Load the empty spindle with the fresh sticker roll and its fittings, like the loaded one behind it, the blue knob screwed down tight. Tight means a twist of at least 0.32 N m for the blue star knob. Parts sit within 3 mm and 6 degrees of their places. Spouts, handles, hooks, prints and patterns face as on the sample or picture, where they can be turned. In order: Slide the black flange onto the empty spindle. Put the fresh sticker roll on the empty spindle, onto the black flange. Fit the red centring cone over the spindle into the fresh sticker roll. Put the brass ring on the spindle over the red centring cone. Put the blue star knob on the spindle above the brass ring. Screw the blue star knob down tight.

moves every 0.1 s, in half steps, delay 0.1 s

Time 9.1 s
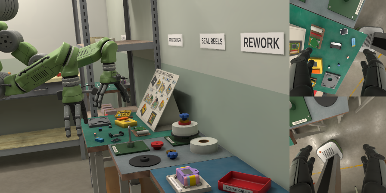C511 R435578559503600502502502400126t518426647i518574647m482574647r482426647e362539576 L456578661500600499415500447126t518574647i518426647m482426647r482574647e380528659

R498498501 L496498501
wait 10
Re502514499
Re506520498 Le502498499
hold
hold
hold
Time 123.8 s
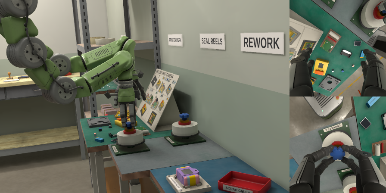C511 R477592613500600500523500597017t519484646i518517646m482516646r482484646e421545562 L477578664500600499432500427126t518574647i518426647m482426647r482574647e404529643

R497496499500612500500
R497498499500612500500
R497498499502610499500
R497496499500610500500
R499496498500604500500
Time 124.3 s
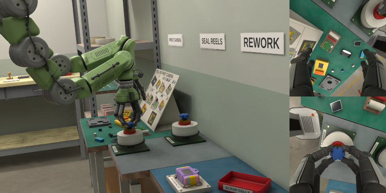C511 R477592613500600500594500534017t519484646i518517646m482516646r482484646e421546562 L477578664500600499432500427126t518574647i518426647m482426647r482574647e404529643

R500498500500568500500
hold
R497496499499504498500
hold
Rt499513495i500482493m500482493r500518493
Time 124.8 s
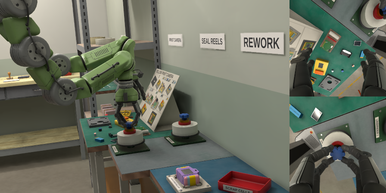C511 R477592613500600500600500495017t519484646i518517646m482516646r482484646e421546562 L477578664500600499432500427126t518574647i518426647m482426647r482574647e404529643

Rt499514493i500480491m500480491r500520491
Rt499515494i500479491m500479491r500522491
Rt500508497i500489496m500489496r500511496
R500496500500496500500t500500501i500499500m500499500r500500501
R500498500500494500500t500499500i500501500m500501500r500499500
R497498499500494500500t500499500i500501500m500502500r500499500
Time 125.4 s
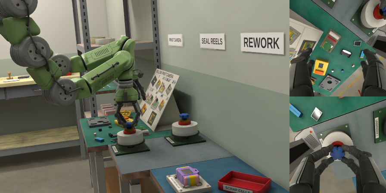C511 R477591613500600500600500497020t519482647i518518647m482517647r482481647e422546562 L477578664500600499432500427126t518574647i518426647m482426647r482574647e404529643

R497498499500494500500t500499499i500502499r500499499
R497498499500494500500t500498499i500502499m500503499r500498499
R497500499500494500500t500493500i500507500m500508500r500494500
R497500499500494500500i500506500r500493499
R497498499500494500500t499496500r500496500
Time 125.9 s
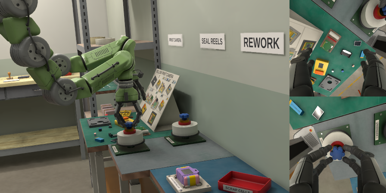C511 R477592613500600500600500502030t519477646i518523646m482522646r482477646e421546562 L477578664500600499432500427126t518574647i518426647m482426647r482574647e404528643

R497498499500494500500i500501500
R497498499500486500500
R498498501500474500500
R500498500500450500500
R499498498502420499500
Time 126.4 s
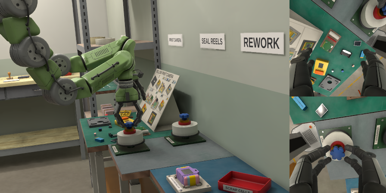C511 R477591613500600500599500517035t518474646i518525646m482525646r482474646e421546562 L477578664500600499432500427126t518574647i518426647m482426647r482574647e404529643

R497500499502400499500
R497500499500392500500
R497498499500390500500
R497498499500388500500
R498498501500388500500
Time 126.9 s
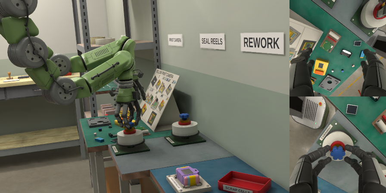C511 R477592613500600500539500592035t518474646i518525646m482525646r482474646e421545562 L477578664500600499432500427126t518574647i518426647m482426647r482574647e404529643

R498498501500390500500
R497498499500390500500
R497498499500390500500
R497498499500390500500
R497498499502390499500
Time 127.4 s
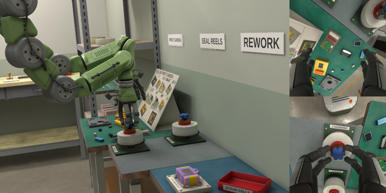C511 R477591613500600500454500589035t518474646i518525646m482525646r482474646e421544562 L477578664500600499432500427126t518574647i518426647m482426647r482574647e404528643

R497500499502390499500
R497500499500390500500
R500498500499388498500
R500498500499388498500
R497498499500390500500
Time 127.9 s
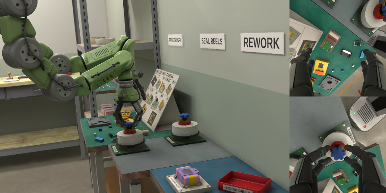C511 R477592613500600500400500501035t518474646i518525646m482525646r482474646e421542562 L477578664500600499432500427126t518574647i518426647m482426647r482574647e404528643

R497498499500390500500
R497498499502390499500
R497500499502390499500
R499498498500390500500
R497498499500390500500
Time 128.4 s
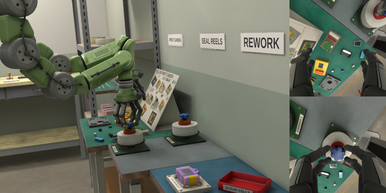C511 R477592613500600500436500423035t518474646i518525646m482525646r482474646e421540561 L477578664500600499432500427126t518574647i518426647m482426647r482574647e404529643

R498498501500390500500
R498498501502390499500e503498501 Le503496501
R497498499500390500500
R497498499500390500500
R497500499500390500500
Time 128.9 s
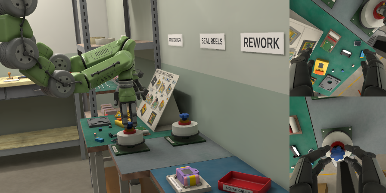C511 R477591613500600500528500404035t518474646i518525646m482525646r482474646e421539561 L477578664500600499432500427126t518574647i518426647m482426647r482574647e404528643

R497500499502390499500
R499498498502390499500
R497498499500390500500
R497498499500414500500
R498498501500454500500
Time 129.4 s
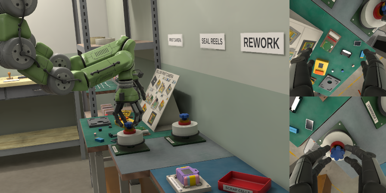C511 R477591613500600500595500468035t518474646i518525646m482525646r482474646e420536561 L477578664500600499432500427126t518574647i518426647m482426647r482574647e404528643

hold
hold
hold
R497498499500502500500t500505500i500495500m500495500r500505500
R499498496500504500500t500510500i500490500m500489500r500511500
R499498496502506499500t500502499i500497499m500496499r500504499
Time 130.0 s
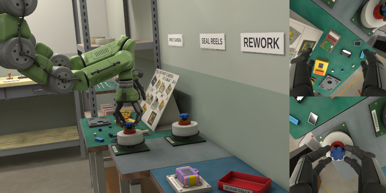C511 R477591613500600500598500479029t518477646i518523646m482523646r482477646e420535561 L477578664500600499432500427126t518574647i518426647m482426647r482574647e404528643

R497500499502508499500t500506498i500490497m500489497r500511497
R497500499500508500500t500512495i500484493m500484493r500516493
R498498501500512500500t500510497i500488496m500487495r500512496
R500498500500522500500
R499498498499538498500r500509497
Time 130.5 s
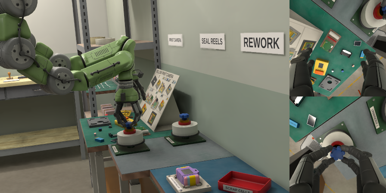C511 R477592613500600500596501471018t518481646i518515644m482517645r482485645e420536561 L477578664500600499432500427126t518574647i518426647m482426647r482574647e404528643

R499498498499566498500t500511496i500489496m500486494r500512495
R498498501500594500500t500513495i500487495m500484493r500514494
R500498500500608500500t500511496i500489496m500486495r500511495
R500496500500612500500t500512496i500487495m500484494r500513495
R500498500500610500500t500514495i500484494m500482493r500515494
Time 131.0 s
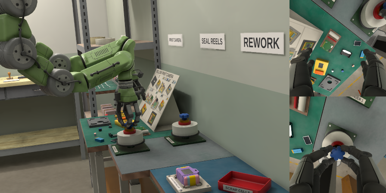C511 R477592613500600500553500415018t519481645i518515644m482516645r482485645e420538561 L477578664500600499432500427126t518574647i518426647m482426647r482574647e404528643

R500498500500610500500
R502496499498612501500
R502498499498612501500
R501498497499612498500
R501498497499612498500
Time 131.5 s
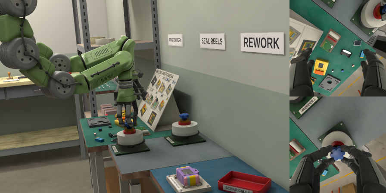C511 R477592613500600500459500409017t519481645i518515645m482516645r482486645e421540561 L477578664500600499432500427126t518574647i518426647m482426647r482574647e404528643

R501498497500612500500
R501498497500612500500
R500498496500612500500
R500498496500612500500
R500498496500612500500
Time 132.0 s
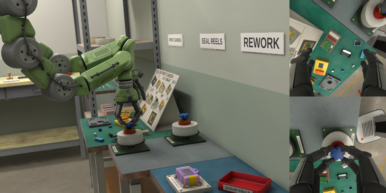C511 R477592614500600500401500484017t519481646i518515645m482516645r482486645e421542561 L477578664500600499432500427126t518574647i518426647m482426647r482574647e404528643

R500498496500610500500
R500498496500610500500
R499498496500612500500
R499498496500612500500
R499498496500612500500
